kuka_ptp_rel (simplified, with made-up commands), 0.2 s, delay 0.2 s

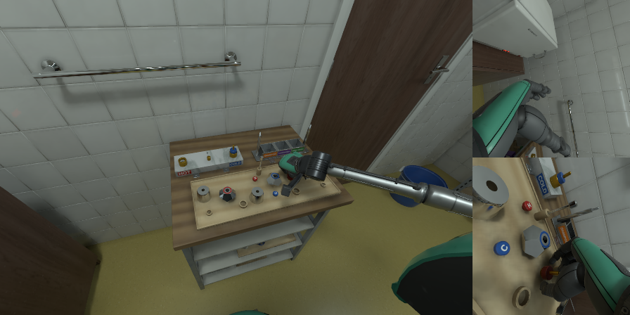R joints 33 70 -52 109 24 -49 29, 501 -357 30, 14 -40 -91, 95 32 0, 22, tips 14 21 125, 15 73 125, 6 44 74, -10 40 66, -22 39 59. L joints -15 16 95 141 97 -79 94, 246 471 440, 85 -50 17, -53 -75 41, 96, tips 15 12 123, 21 -106 124, 4 -106 125, -13 -107 122, -28 -104 102. Torso joints 270. Base. Head -16 38. Camera 125 -24 549, 69 -22 -69, -27 -96 3

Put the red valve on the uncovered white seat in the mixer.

R: GRIP(14.2)
R: SET_thumb({thumb_x 0.4, thumb_y 4.5, thumb_z 0.0})
R: SET_index({index_x 0.1, index_y -3.6, index_z 0.0})
